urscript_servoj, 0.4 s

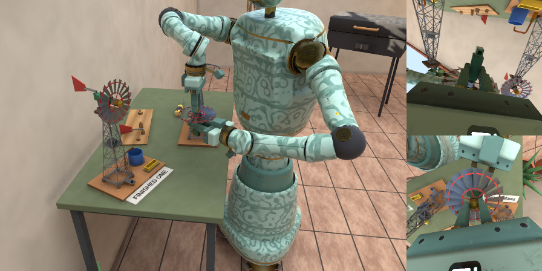R joints 114 1 -97 90 -106 100 -82, 418 69 260, 0 0 -100, 66 75 0, 21. L joints 50 62 -78 122 20 17 24, 416 76 197, 35 -94 -3, 94 35 0, 21. Torso joints 299. Base. Camera 860 940 729, -41 -76 -51, -88 47 0
servoj([1.9813, 0.0140, -1.6909, 1.5761, -1.8568, 1.7540, -1.4316]) # right
rq_move(206) # right
servoj([0.8809, 1.0765, -1.3688, 2.1241, 0.3466, 0.2932, 0.4263]) # left
rq_move(206) # left
set_torso([0.299])
set_base([0.000, 0.000, 0.0000])

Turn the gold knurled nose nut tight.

servoj([1.9352, 0.0179, -1.6418, 1.5802, -1.9373, 1.8187, -0.4595]) # right
rq_move(255) # right
servoj([0.8783, 1.0768, -1.3661, 2.1247, 0.3486, 0.2942, 0.4257]) # left
rq_move(255) # left
